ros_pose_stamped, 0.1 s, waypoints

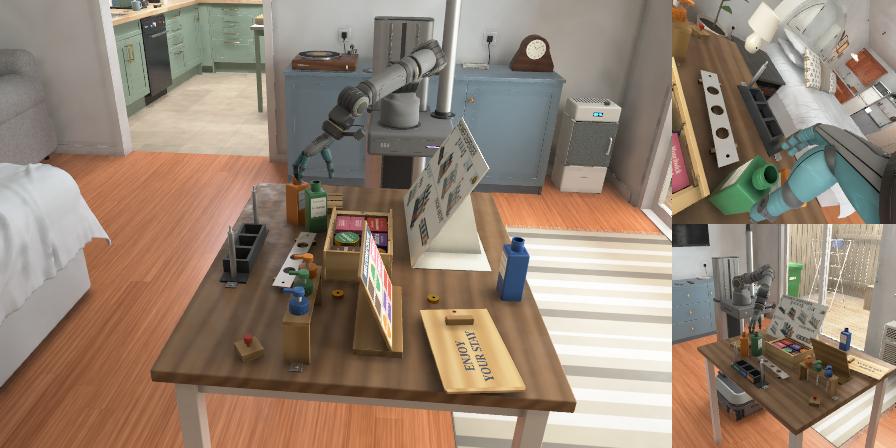R 583 -221 158, 0 0 -100, 42 -91 0, 74, tips 13 -4 105, 18 82 106, 3 82 106. Base. Camera 1927 -43 692, -89 -8 -44, -10 100 1
pose: {position: {x: 0.5827, y: -0.2210, z: 0.1584}, orientation: {x: 0.976, y: 0.216, z: 0.000, w: 0.000}}
gripper: {position: 0.0739}
thumb: {thumb_x: 0.0126, thumb_y: -0.0042, thumb_z: 0.1047}
index: {index_x: 0.0177, index_y: 0.0821, index_z: 0.1057}
middle: {middle_x: 0.0033, middle_y: 0.0825, middle_z: 0.1056}
base: {forward: 0.0000, left: 0.0000, turn_left: 0.000}

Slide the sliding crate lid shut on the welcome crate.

pose: {position: {x: 0.5827, y: -0.2210, z: 0.1624}, orientation: {x: 0.975, y: 0.220, z: 0.021, w: 0.018}}
gripper: {position: 0.0676}
thumb: {thumb_x: 0.0126, thumb_y: 0.0008, thumb_z: 0.1047}
index: {index_x: 0.0177, index_y: 0.0781, index_z: 0.1057}
middle: {middle_x: 0.0033, middle_y: 0.0775, middle_z: 0.1057}
base: {forward: 0.0000, left: -0.0001, turn_left: 0.000}
